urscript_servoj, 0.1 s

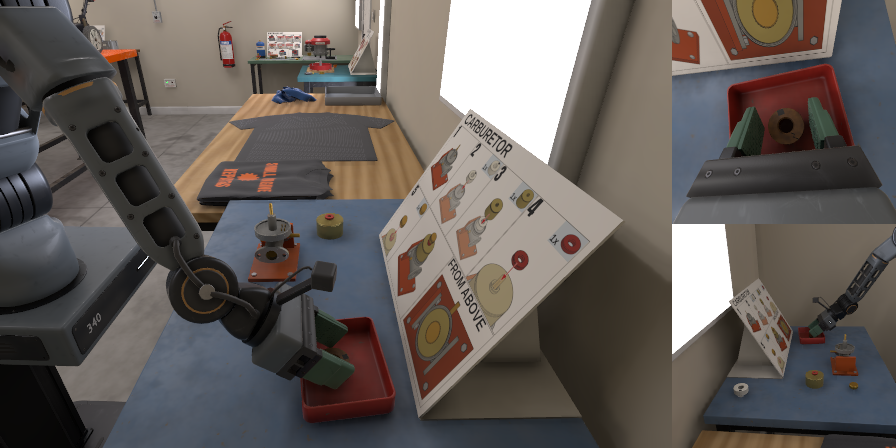R joints 25 33 115 -61 -29 -145, 574 -155 39, 77 10 -62, 14 -99 0, 56. Torso joints 460. Camera 591 -518 427, -3 87 -48, 100 4 0
servoj([0.4425, 0.5845, 2.0131, -1.0608, -0.5101, -2.5290])
rq_move(103)
set_torso([0.460])

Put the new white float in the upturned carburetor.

servoj([0.4405, 0.5369, 2.0237, -1.1173, -0.4918, -2.4620])
